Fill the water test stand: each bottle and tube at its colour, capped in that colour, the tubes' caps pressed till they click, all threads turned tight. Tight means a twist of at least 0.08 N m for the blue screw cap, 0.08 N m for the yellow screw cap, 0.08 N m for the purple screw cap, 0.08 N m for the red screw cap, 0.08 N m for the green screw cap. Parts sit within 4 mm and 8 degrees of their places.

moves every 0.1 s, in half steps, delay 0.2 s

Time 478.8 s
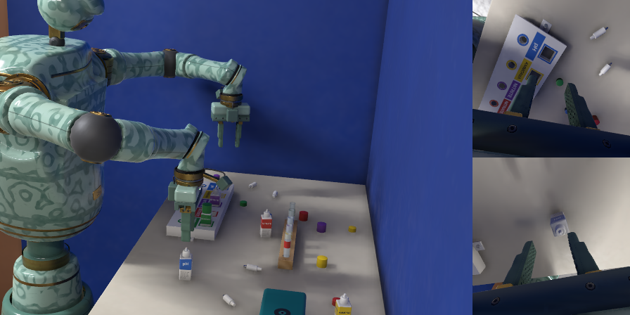C519 R481658578500600500494500400046e442584520 L501642706500600500598500518040e449590757

hold
hold
R501514502
R503528501498498501500
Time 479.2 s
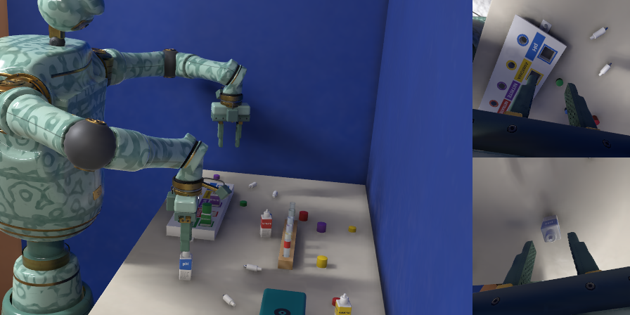C519 R481662575500600501499501400046e440586519 L501642706500600500598500518040e449590757

R500540500
R500544500
R500536500
R498524501
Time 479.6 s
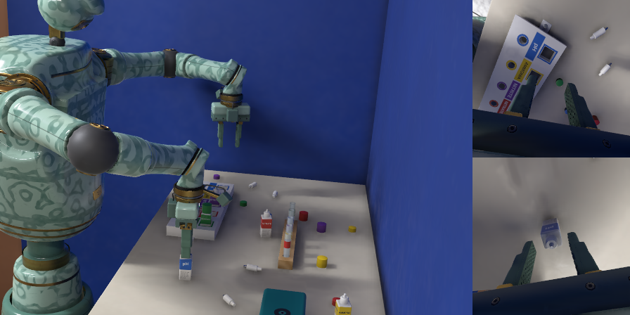C519 R482667576500600500500500400046e442590520 L501642706500600500598500518040e449590757

R497512499
hold
hold
hold
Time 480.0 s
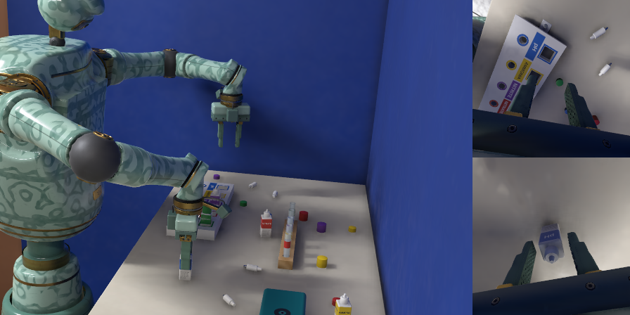C519 R482673575500600500500500400046e442593521 L501642706500600500598500518040e449590757

R500498500499500498460
R500498500499500498460
R500500500500498500471
hold
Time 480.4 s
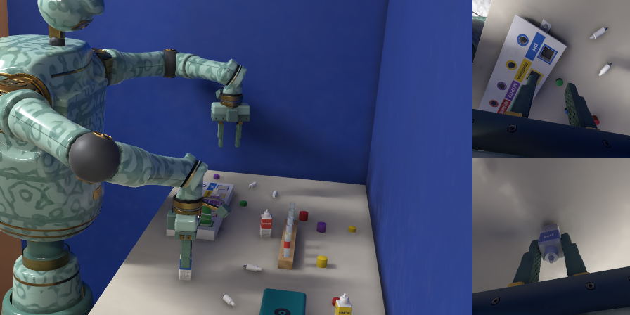C519 R481673575500600499500499400027e442593521 L501642706500600500598500518040e449590757

R498482501 L498500488500502500500
R498452501 L495500469500508500500
R500418500 L492498446500514500500
R499390498 L489498427500520500500
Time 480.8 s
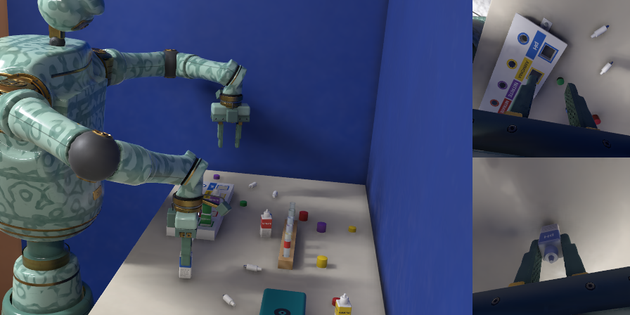C519 R481670576500600499500499400027e442592521 L501642704500600500599500516040e450590757

R499390498 L491498426500522500500
R500416500 L492498441500518500500
R498446501 L495500464500510500500
R498476501 L498500488
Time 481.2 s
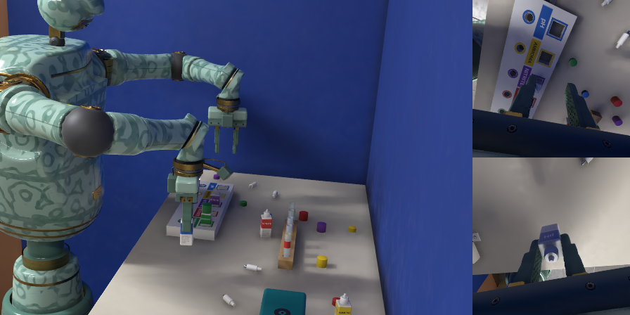C519 R481648575501600500500500400027e440580518 L499642689500600500600500502040e457590750

R500494500
L498498501
hold
hold
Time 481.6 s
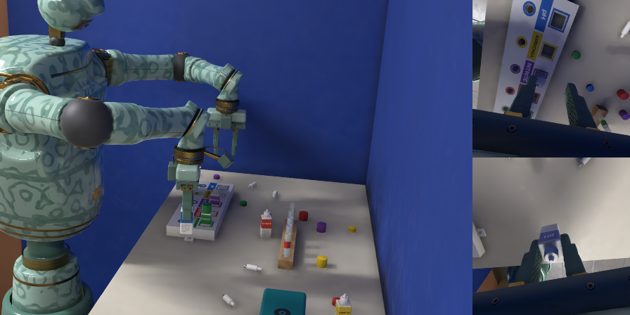C519 R481644576500600500500500400027e439576518 L498642686500600500600500499040e460590747

hold
B501499506
B502498516
B504497527
B506495537
B507494547
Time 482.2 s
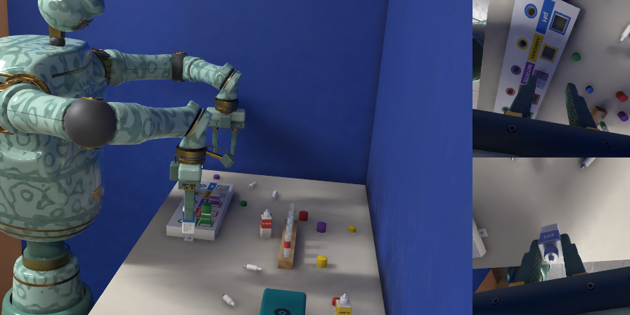C519 R483644577500600500503500400027e442576519 L497642688500600500600500501040e458590749

B509493555
B510492562
B511491568
B511491573
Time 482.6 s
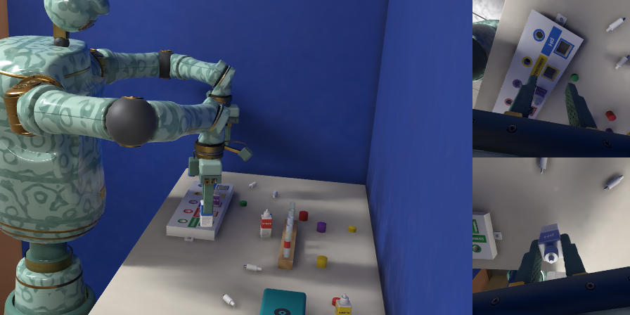C519 R493644589500600500517500401027e461576526 L492642701500600500599500515040e444590756

B512491575
B512491577
B512491577
B512491574
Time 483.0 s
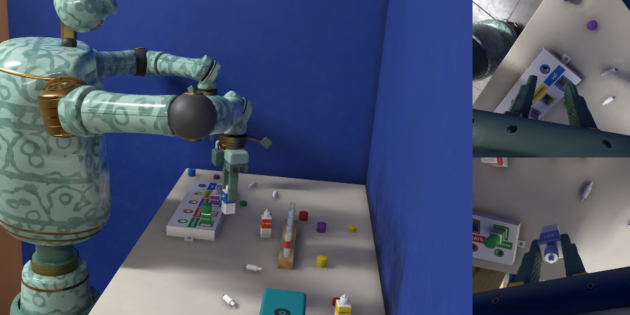C519 R506644611500600500538500407027e488576542 L480642720500600500593500537040e421590762

B511491570
B510492564
B509493558
B508494549
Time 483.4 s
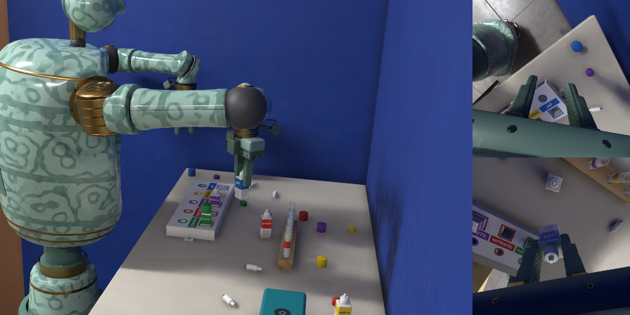C519 R513644636500600500558500419027e512576565 L463642736500600500582500557040e396590764

B506494541
B505496531
B503497520
B501499509
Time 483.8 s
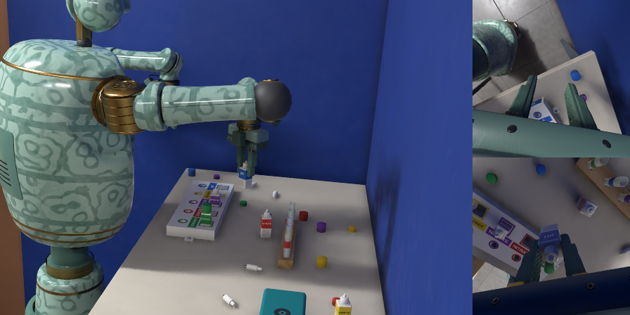C519 R515644654500600500570499429027e524576583 L449642745500600500572500569040e379590761

hold
hold
hold
hold
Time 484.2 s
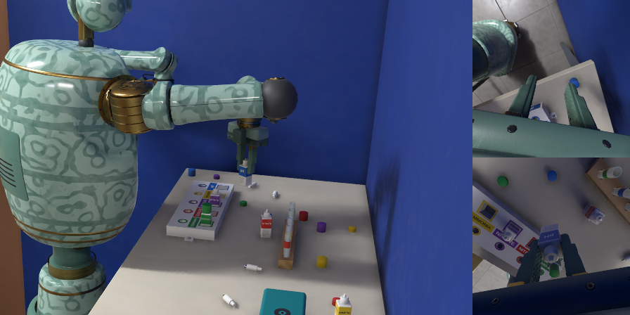C519 R515644658500600500573500432027e527576588 L446642746500600500570500572040e375590760

R490508528500494500500
R478516558500486500500
R469526588500476500500
R465532606502464499500
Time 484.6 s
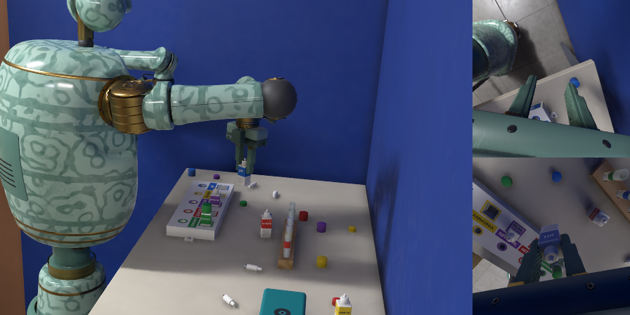C519 R513645662500600500575500434027e527577591 L446642746500600500570500572040e375590760

R462536614502454499500
R462538614503450501500
R461544612503454501500
R464546604503460501500
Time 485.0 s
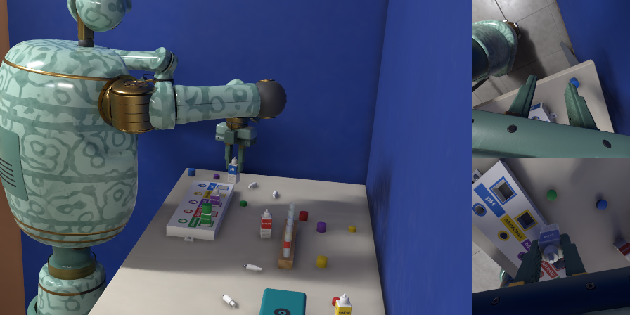C519 R506653686500600499591499459027e523582614 L446642746500600500570500572040e375590760

R472542577504470498500
R483534549504482498500
R492520524
R498506505
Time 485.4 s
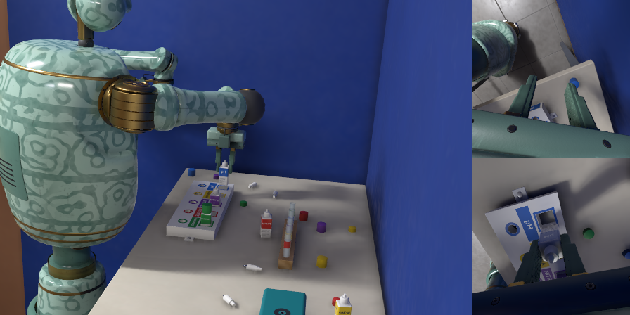C519 R499662706500600499599500484027e512593634 L446642746500600500570500572040e375590760

hold
hold
R501504502499500498500
R501510506
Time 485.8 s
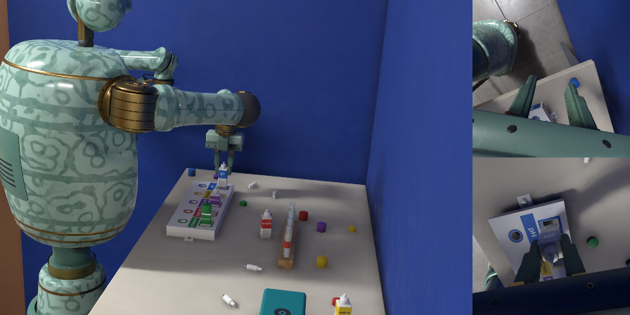C519 R499664707500600500599500486027e509595637 L446642746500600500570500572040e375590760

R500516504501500497500
R500518500
R499522498
R499524498
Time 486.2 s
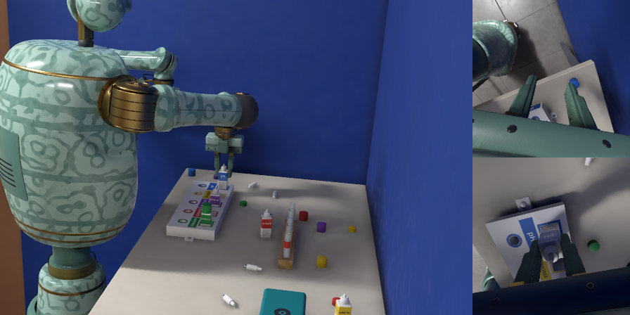C519 R499667708502600500599498486027e508597638 L446642746500600500570500572040e375590760

R500520500
R500514500
hold
R499502498
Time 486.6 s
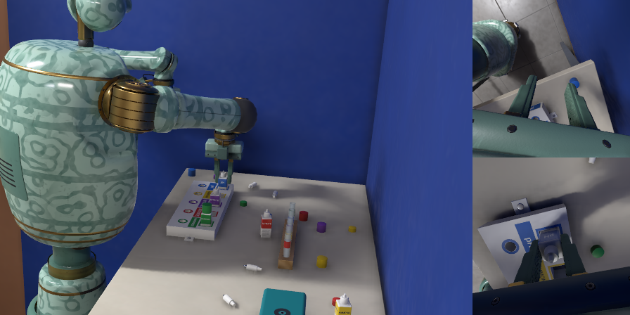C519 R499672708502600500599498486027e507600638 L446642746500600500570500572040e375590760

hold
hold
R500500500
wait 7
R500500500500500500517
hold
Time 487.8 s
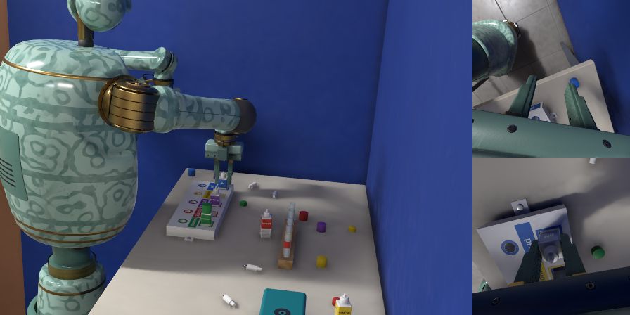C519 R499672708502600500599498486027e507600639 L446642746500600500570500572040e375590760

hold
R499498498
R499492498
R499470498
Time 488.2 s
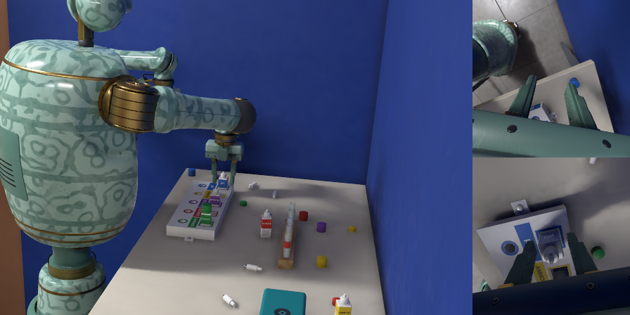C519 R499672708502600500599498486044e507600639 L446642746500600500570500572040e375590760

R501446497500498500500
R504420495500494500500
R512410489500488500500
R538430469500478500500
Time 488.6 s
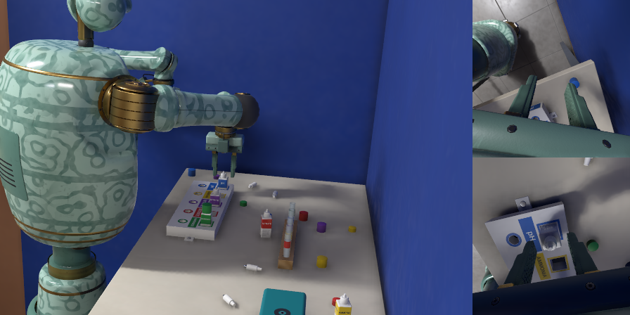C519 R499664708502600500599498487044e508596638 L446642746500600500570500572040e375590760

R564460449498466501500
R580486436498456501500
R589502429500444500500
R590514426500432500500
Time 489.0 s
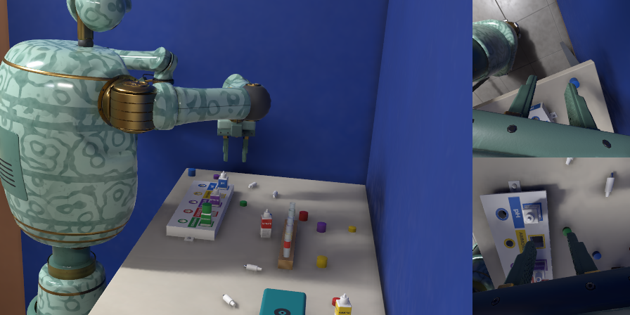C519 R510651700501600500600499508044e515589630 L446642746500600500570500572040e375590760

R589520424500424500500
R588524427500420500500
R588526427500416500500
R587530428500418500500
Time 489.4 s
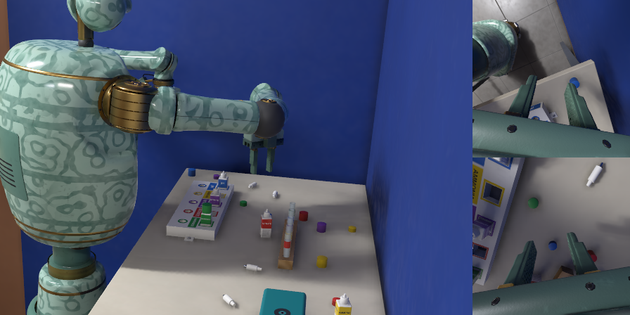C519 R529654683501600501582499557044e523594613 L446642746500600500570500572040e375590760

R586532431499422498500
R586536431499430498500
R584538432499440498500
R582540433499452498500
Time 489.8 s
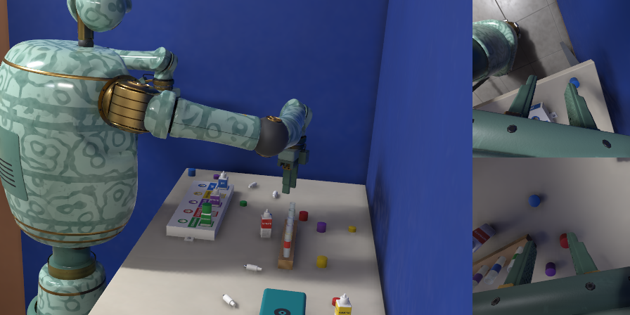C519 R549661667500600500534500594044e525601600 L446642746500600500570500572040e375590760

R574542439500464500500
R553538455500476500500
R534530471501484497500
R515514490
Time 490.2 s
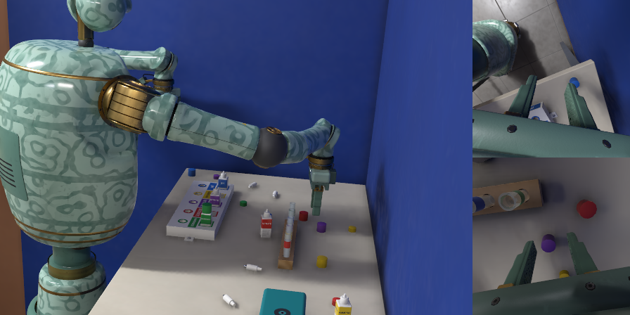C519 R566670653499600500501500600044e524607595 L446642746500600500570500572040e375590760

R504504498
hold
hold
R502508504
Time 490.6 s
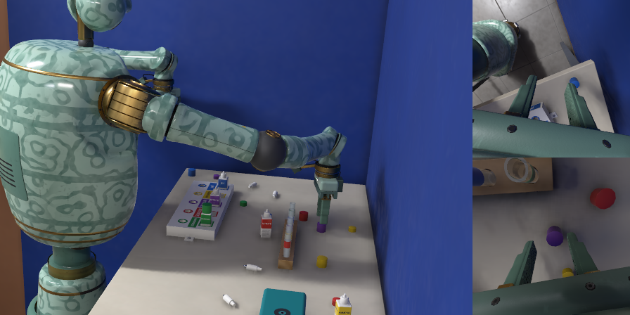C519 R569673651500600500497500600044e524608595 L446642746500600500570500572040e375590760

R503518505
R501526506
R500528504
R500524500
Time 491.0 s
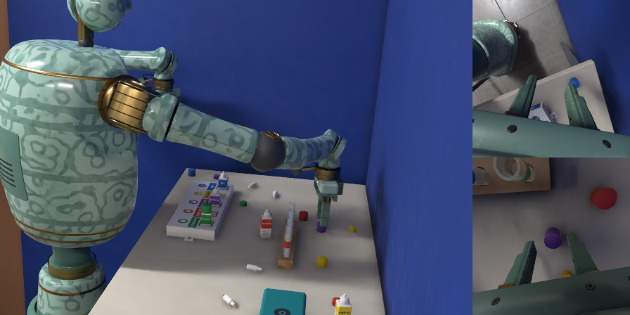C519 R570676651500600500497500600044e523609596 L446642746500600500570500572040e375590760

R500516500500500500500
hold
hold
hold
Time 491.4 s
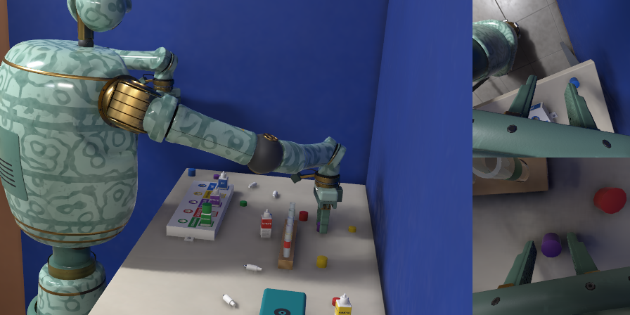C519 R570681652500600500496500600044e522612599 L446642746500600500570500572040e375590760

R500500500500500500460
R500500500500500500460
R500498500500500500460
hold
R497484499
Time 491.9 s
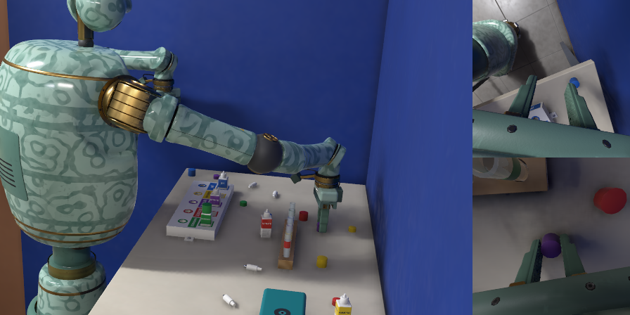C519 R570681652500600500497500600025e522612599 L446642746500600500570500572040e375590760

R494458501e511476483
R478430505500494500500
R454412511500482500500
R430410518500460500500
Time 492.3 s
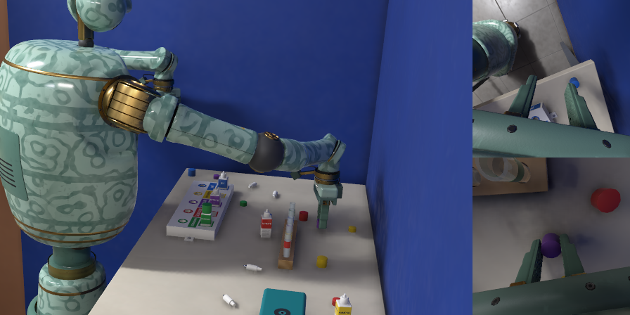C519 R569677652500600500497500600025e523609597 L446642746500600500570500572040e375590760

R411424524499432503500
R397444527499410503500
R387462529499396503500
R382476529499386503500
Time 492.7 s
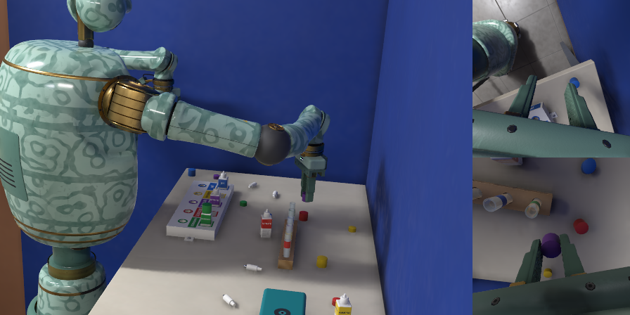C519 R555659656501600500466500594025e526603590 L446642746500600500570500572040e375590760

R381486530499384503500
R379496531499386503500
R380504533498386501500
R383510531501392502500
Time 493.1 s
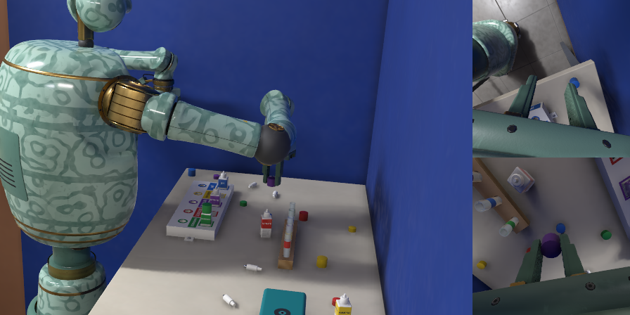C519 R530653663500600500408501538025e525604591 L446642746500600500570500572040e375590760

R387518529501404502500
R403522526501424502500
R432524517500450500500
R460520510500472500500
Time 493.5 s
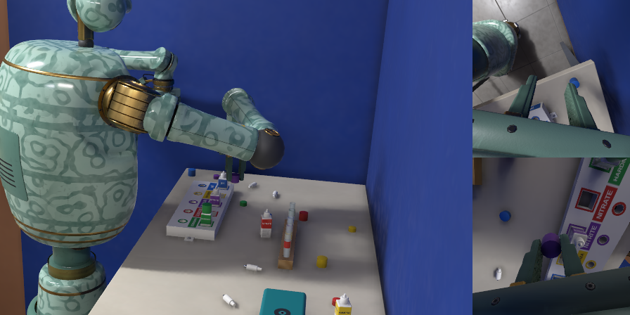C519 R504655670501600499409500458025e522610601 L446642746500600500570500572040e375590760

hold
R497502499
R499500498
hold
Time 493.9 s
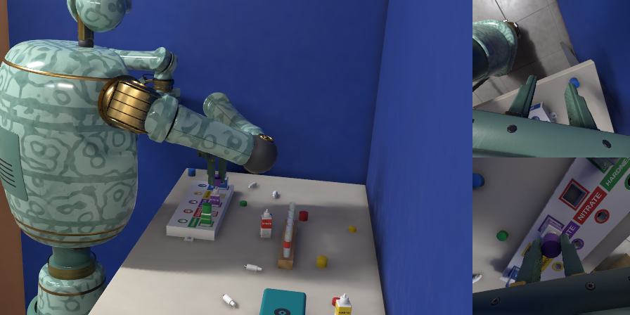C519 R494659673501600499423500437025e520614606 L446642746500600500570500572040e375590760

R500500500500488500500
R500506504501466502500
R498510505501452502500
R499512503500448500500
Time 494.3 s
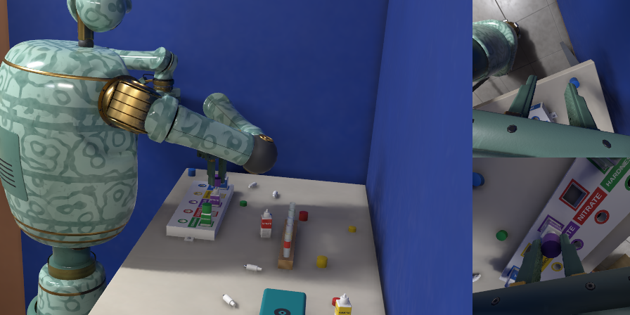C519 R494660673501600499425500434025e520615606 L446642746500600500570500572040e375590760

R500514500502460499500e487526497
R499516498502480499500e485530497
R499514498e486526498
R500510500e488518499
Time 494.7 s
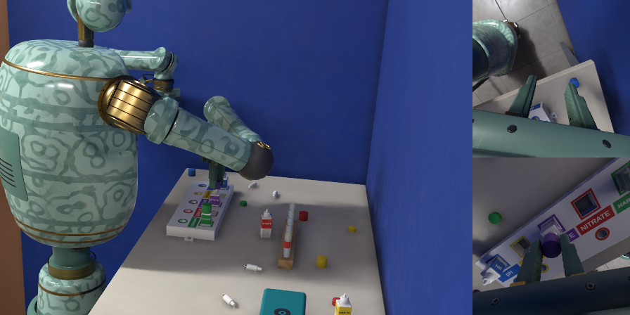C519 R494662674500600500452500412025e517620606 L446642746500600500570500572040e375590760

R500506500500522500500e496508500
R499504498500558500500
R499504498500588500500
R499504498500606500500
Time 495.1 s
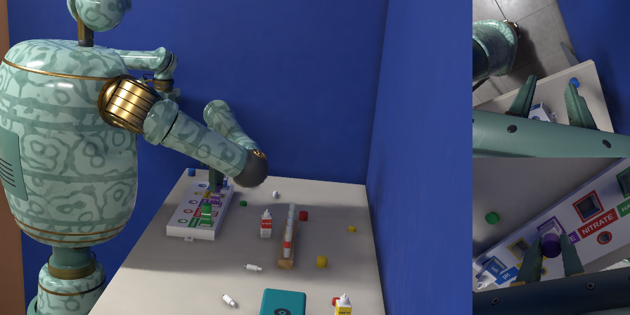C519 R494665674501600500449500414025e515623606 L446642746500600500570500572040e375590760

R499504498500614500500e509482500
R499504498500616500500
R499504498500618500500
R499504498500618500500
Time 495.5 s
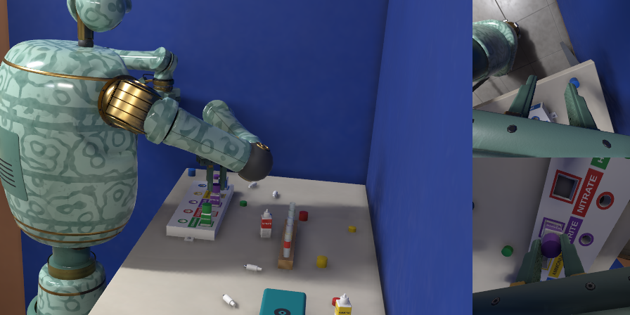C519 R494665674501600500404501473025e518619606 L446642746500600500570500572040e375590760

R499504498500616500500e507484501
R499504498500618500500
R499504498500618500500
R499504498500618500500
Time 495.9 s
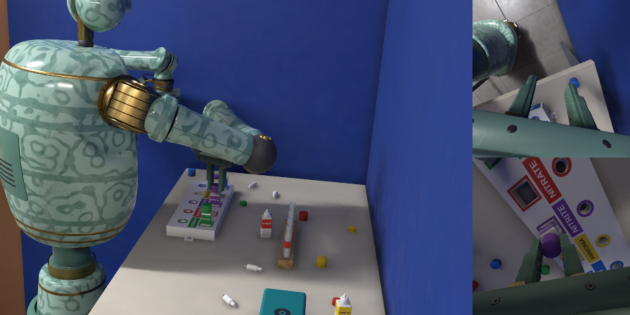C519 R494665674501600500418501558025e520614606 L446642746500600500570500572040e375590760

R499504498500618500500
R499504498500620500500e504486500
R499504498500618500500
R499504498500618500500
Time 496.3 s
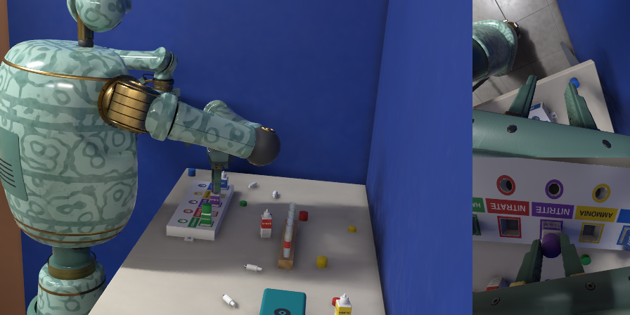C519 R494665674501600500494500600025e521609607 L446642746500600500570500572040e375590760

R499504498500616500500
R499504498500618500500
R499504498498618501500
R499504498498618501500e502486504
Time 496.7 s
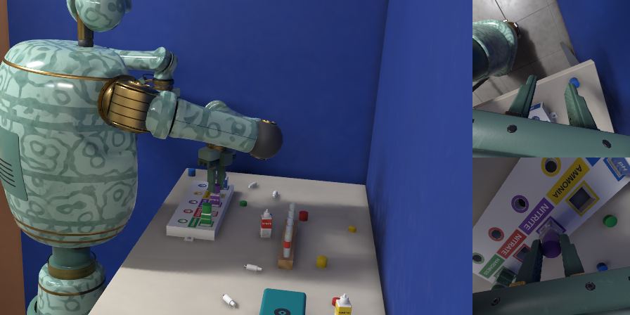C519 R494665673501600500574499567025e522605607 L446642746500600500570500572040e375590760

R499504498500618500500
R499504498500616500500
R499504498500618500500
R499504498498618501500
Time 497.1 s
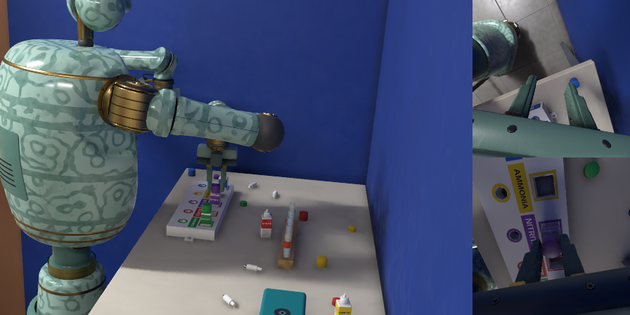C519 R494665673501600500599499485025e523601608 L446642746500600500570500572040e375590760

R499504498498620501500
R497504499500618500500
R499504498500618500500
R499504498501618502500e500488504
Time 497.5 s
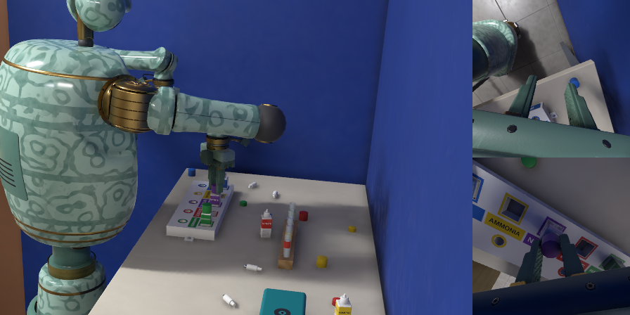C519 R494665674501600500550499413025e524596609 L446642746500600500570500572040e375590760

R497504499500600500500
R493504499499570503500e495438525
R490506498499548503500e474360559
R493506495498542501500e445334580 Le500498500
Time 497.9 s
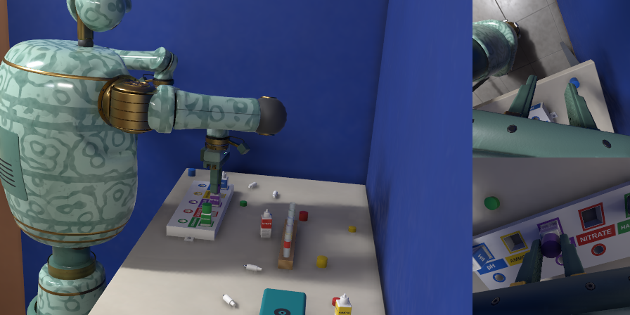C519 R494665674501600500468500405025e524592611 L446642746500600500570500572040e375590760

R501504493498538501500e433370571
R503502494498524501500
Re485484515
hold
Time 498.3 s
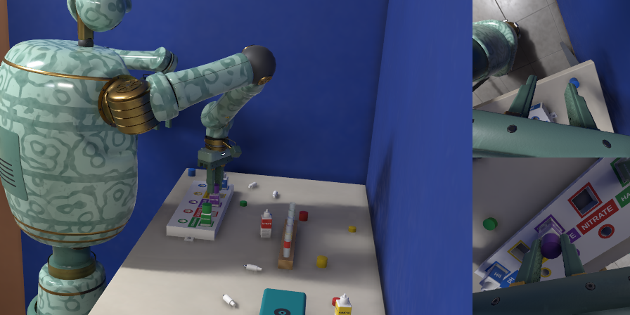C519 R494666674501600501439501420026e514562625 L446642746500600500570500572040e375590760

hold
hold
R501502497497500499510
hold
